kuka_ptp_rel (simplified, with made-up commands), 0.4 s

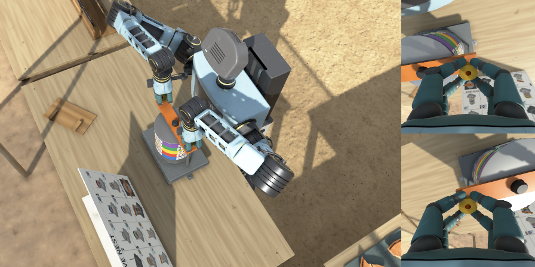R joints 116 42 -73 134 -51 100 -158, 247 -104 267, 0 0 -100, 24 97 0, 4, tips 19 -10 129, 19 11 130, -19 11 130, -19 -11 130. L joints 159 41 -112 134 -35 80 158, 244 103 266, 0 0 -100, 17 99 -1, 5, tips 19 11 129, 19 -11 129, -19 -11 129, -19 11 130. Torso joints 624. Base. Camera 574 594 1458, -28 -37 -88, -87 48 8

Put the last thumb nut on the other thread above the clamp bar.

R: PTP_REL {A1 -0.27, A2 -0.37, A3 -0.24, A4 0.21, A5 -0.45, A6 -0.39, A7 0.34}
R: GRIP(0.0)
L: PTP_REL {A1 -0.01, A2 0.45, A3 -0.22, A4 0.71, A5 -0.31, A6 -0.27, A7 0.14}
L: GRIP(0.0)
